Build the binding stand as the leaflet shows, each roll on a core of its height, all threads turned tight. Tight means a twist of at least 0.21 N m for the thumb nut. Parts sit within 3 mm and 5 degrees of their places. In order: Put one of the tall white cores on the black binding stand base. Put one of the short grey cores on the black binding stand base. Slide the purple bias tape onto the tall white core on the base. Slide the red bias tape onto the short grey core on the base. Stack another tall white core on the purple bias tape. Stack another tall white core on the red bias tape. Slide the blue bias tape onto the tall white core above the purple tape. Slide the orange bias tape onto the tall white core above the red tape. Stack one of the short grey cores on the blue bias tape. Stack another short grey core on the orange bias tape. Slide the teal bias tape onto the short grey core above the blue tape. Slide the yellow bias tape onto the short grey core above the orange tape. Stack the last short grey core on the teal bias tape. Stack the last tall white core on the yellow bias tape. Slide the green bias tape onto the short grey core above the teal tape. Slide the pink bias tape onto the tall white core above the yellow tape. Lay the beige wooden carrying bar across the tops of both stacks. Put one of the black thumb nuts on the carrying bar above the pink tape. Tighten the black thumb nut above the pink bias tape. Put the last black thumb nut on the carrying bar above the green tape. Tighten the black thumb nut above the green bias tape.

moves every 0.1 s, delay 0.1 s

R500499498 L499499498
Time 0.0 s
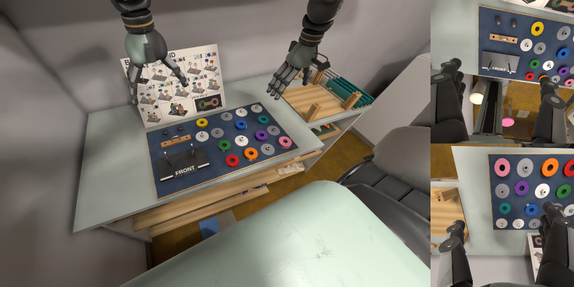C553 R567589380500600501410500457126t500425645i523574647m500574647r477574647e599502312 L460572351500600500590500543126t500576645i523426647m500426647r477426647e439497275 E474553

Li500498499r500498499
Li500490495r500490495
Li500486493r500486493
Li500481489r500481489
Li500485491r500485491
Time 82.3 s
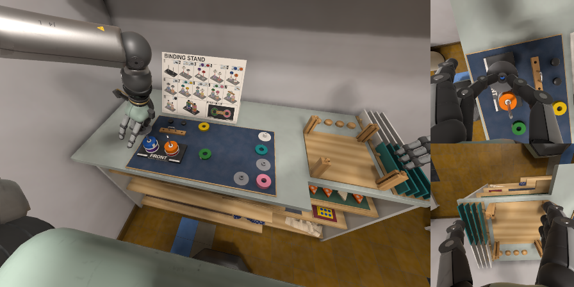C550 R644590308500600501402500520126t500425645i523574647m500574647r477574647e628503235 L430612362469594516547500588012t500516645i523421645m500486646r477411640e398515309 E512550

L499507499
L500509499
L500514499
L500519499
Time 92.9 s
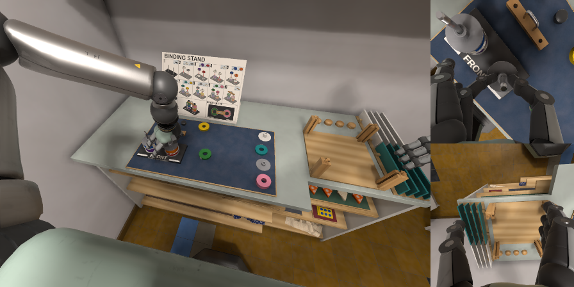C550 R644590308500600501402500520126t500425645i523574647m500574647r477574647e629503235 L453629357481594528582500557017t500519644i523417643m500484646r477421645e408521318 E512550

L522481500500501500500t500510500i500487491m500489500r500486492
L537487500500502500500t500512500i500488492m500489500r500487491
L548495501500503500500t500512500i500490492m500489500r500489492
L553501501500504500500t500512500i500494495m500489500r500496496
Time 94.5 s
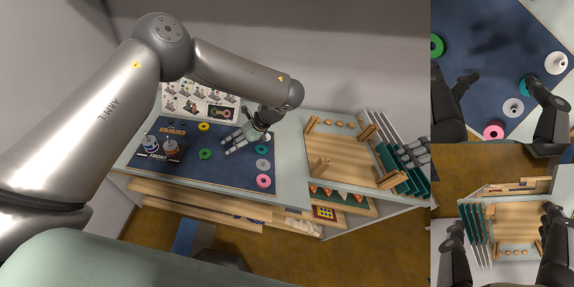C550 R644590308500600501402500520126t500425645i523574647m500574647r477574647e628503235 L537631359486594531592500540078t500548645i523400631m500453647r477398629e485532318 E512550

L534504500
L522502500501501499500
L510500500501501499500
hold
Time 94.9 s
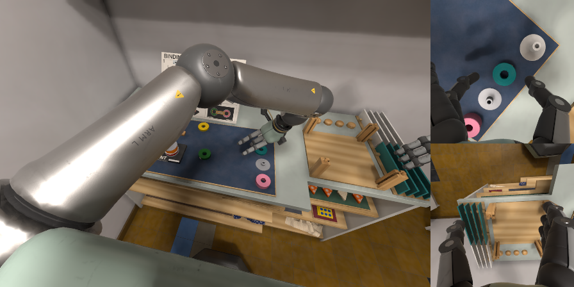C550 R644590308500600501402500520126t500425645i523574647m500574647r477574647e628503235 L550633360487594531593501537078t500548645i523398629m500453647r477398629e495537313 E512550

L498499499
hold
L498500499t500499500m500502500
L498505499t500495500m500505500
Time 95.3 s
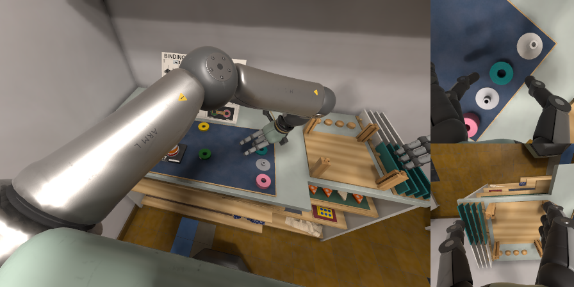C550 R644590308500600501402500520126t500425645i523574647m500574647r477574647e628503235 L551633360488594532593500537078t500548645i523398629m500453647r477398629e496537312 E512550

L498512499
L498518499m500505500
L498520499t500497500m500505500
L499516499t500495500m500505500
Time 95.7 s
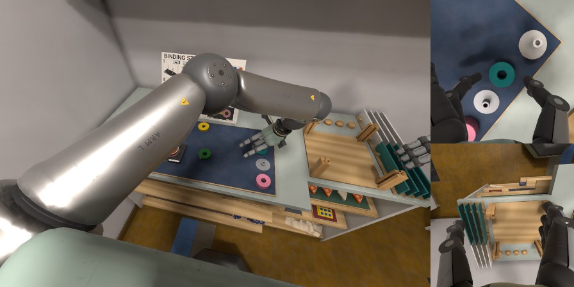C550 R644590308500600501402500520126t500425645i523574647m500574647r477574647e628503235 L551638360487594532593500537069t500545645i523397629m500458647r477398629e496540313 E512550

L499511499m500505500e501515501
L498506499t500495500m500505500
L498503499t500495500m500505500
L499501499t500495500m500505500
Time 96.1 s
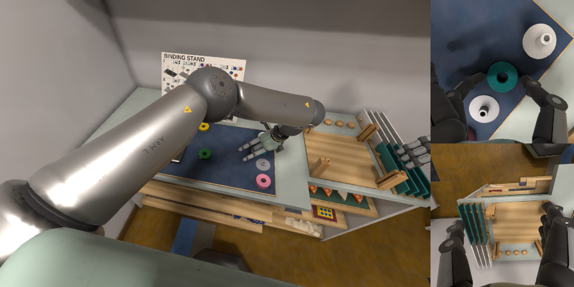C550 R644590308500600501402500520126t500425645i523574647m500574647r477574647e628503235 L551644360487594532593500537058t500540645i523397629m500464647r477398629e496545313 E512550

L499501499t500495500m500505500
Lt500495500m500505500
Lt500500501
Lt500498500i500500501
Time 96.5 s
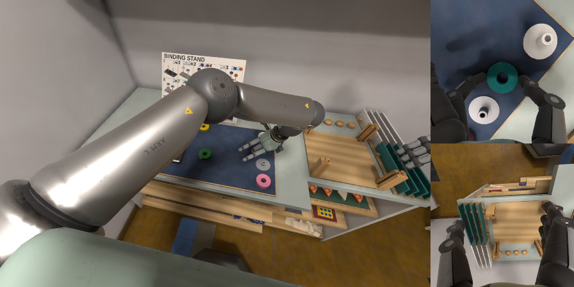C550 R644590309500600501402500520126t500425645i523574647m500574647r477574647e628503236 L551644360487594532593500537052t500536645i523397629m500466647r477398629e497546313 E512550

L499499499t500494499i500503503m500511498r500502502
L496490499t500489498i500506505m500517496r500504504
L491479499i500508507m500517496r500506505
L475472500500497500500t500487497i500507505m500517496r500506505
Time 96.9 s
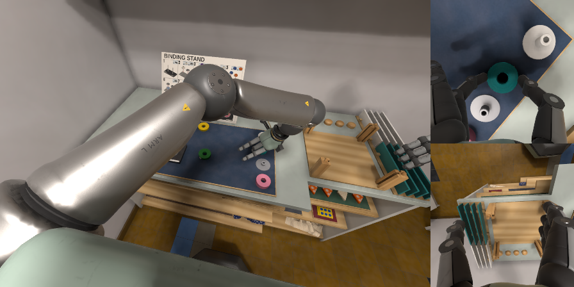C550 R644590308500600500402500520126t500425645i523574647m500574647r477574647e628503235 L550641360488594532593500537049t500535645i523403634m500468646r477400631e495544313 E512550

L460471499500494500500i500505503r500506505
L451475500500492500500i500504503r500507505e460473517
L447480501500491500500t500488498i500507504r500507505e461471512
L446483501499490500500r500507504e463470507
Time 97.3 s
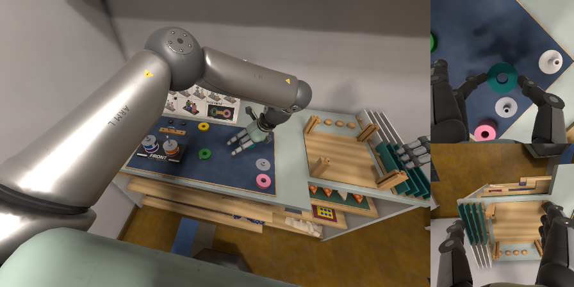C550 R644590308500600501402500520126t500425645i523574647m500574647r477574647e628503235 L533630360485594531589499545049t500534645i523409639m500468646r477408638e481532320 E512550

L446484500499490500500i500503502r500507504e463474505
L446484500499491500500i500504502r500507504
L447484500500491500500r500507504
L446483501500490501500i500502501e460486502
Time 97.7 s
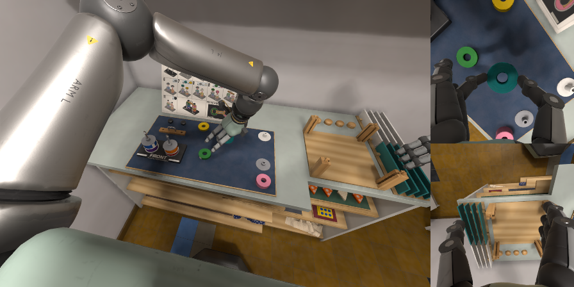C550 R644590308500600501402500520126t500425645i523574647m500574647r477574647e628503235 L506622361481594528581499559049t500535645i523417643m500468646r477417643e457519324 E512550

L446484500499490501500i500502501e465479495
L446484500499491500500e464478492
L447484500500491500500
L446486500500491501500
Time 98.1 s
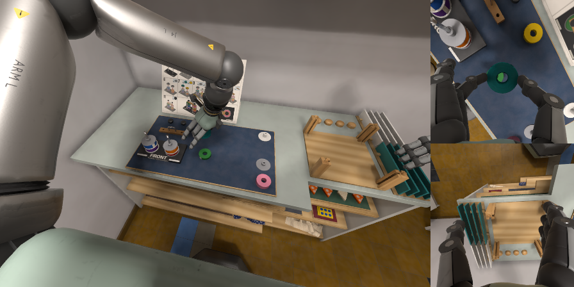C550 R644590308500600501402500520126t500425645i523574647m500574647r477574647e628503235 L486616361477594525573499568049t500535645i523419644m500468646r477420645e444512322 E512550

L446489501500491501500
L445493501500490500500
L444496501499490500500e460499490
L445498501499491500500
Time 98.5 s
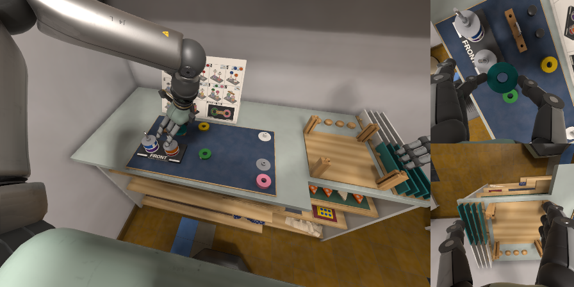C550 R644590308500600501402500520126t500425645i523574647m500574647r477574647e628503235 L462613361474594521562499578049t500535645i523419644m500468646r477420645e425509318 E512550

L446499500500491500500
L446500500500491500500
L451500501500492501500
L463500500500494501500e481503491
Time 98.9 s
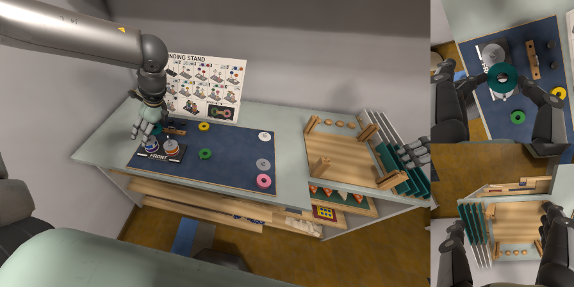C550 R644590308500600501402500520126t500425645i523574647m500574647r477574647e629503235 L439612362471594517551500586049t500535645i523419644m500468646r477420645e407511312 E512550

L476499500500496500500e488501493
L488498500
L496499499501499501500
hold
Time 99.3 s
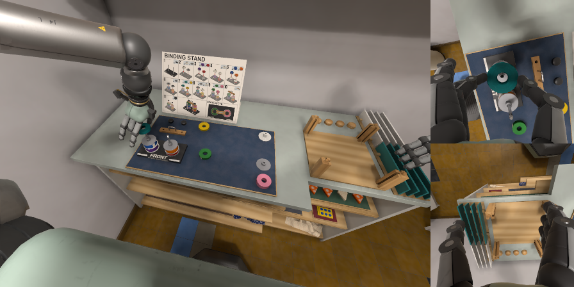C550 R644590308500600501402500520126t500425645i523574647m500574647r477574647e629503235 L430612362470594516546500589049t500535645i523419644m500468646r477420645e400511309 E512550

hold
hold
hold
L500508499
L500516498
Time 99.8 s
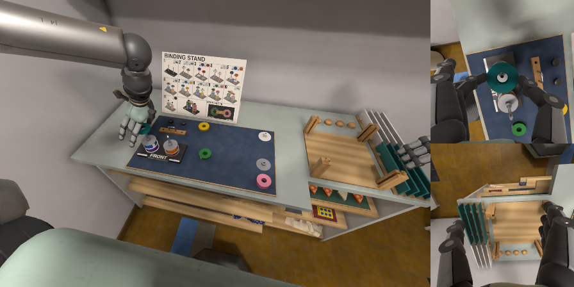C550 R644590308500600501402500520126t500425645i523574647m500574647r477574647e629503235 L430612362470594516546500589049t500535645i523419644m500468646r477420645e400511309 E512550

L499523499
L500525499
L499521499
L500515499
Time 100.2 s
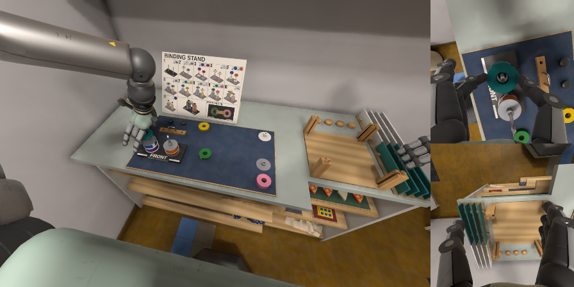C550 R644590308500600501402500520126t500425645i523574647m500574647r477574647e629503235 L430623362469594516546500589049t500535645i523419644m500468646r477420645e402517313 E512550

L500510499
L499508499
L499505499
hold
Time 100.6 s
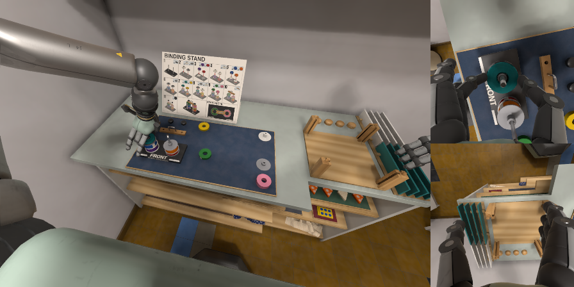C550 R644590308500600501402500520126t500425645i523574647m500574647r477574647e628503235 L430627362469594516546500589049t500535645i523419644m500468646r477420645e402519314 E512550

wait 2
Lt500494499m500509498
L499499499t500499500m500501500
Lt500501500m500499500
Lt500501500
Lt500501500
L500497499t500501500m500499500
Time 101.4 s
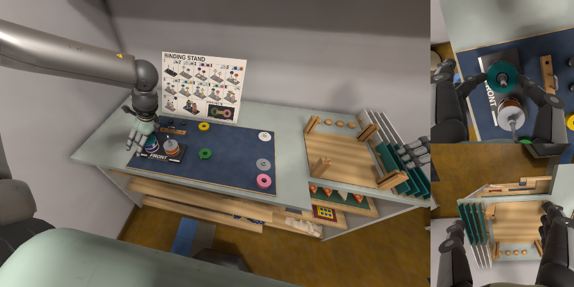C550 R644590308500600501402500520126t500425645i523574647m500574647r477574647e628503235 L430627362469594516546500589053t500536645i523419644m500466647r477420645e402519314 E512550

L502489501t500505500i500499499m500495500r500499499
L506479504t500510500i500489493m500490500r500488493e507488498
L519473511500502500500t500511500i500486492m500489500r500484490e519484502
L531472518500503500500i500487491m500491500e530486508
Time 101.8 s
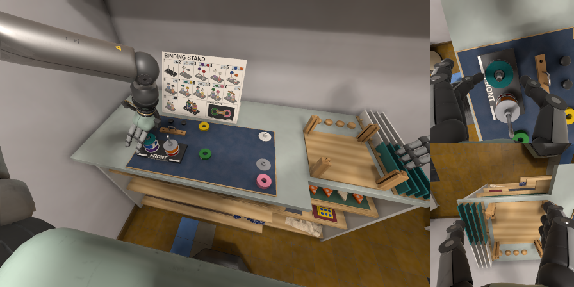C550 R644590308500600501402500520126t500425645i523574647m500574647r477574647e629503235 L432621363470594516547500588065t500542645i523413641m500459647r477414641e403516313 E512550

L539476524500504500500t500505500i500489492r500488491e538490512
L542483526500505500500i500496496m500498500
L544489527500505500500i500496496r500494495
L544495527500505500500i500495496
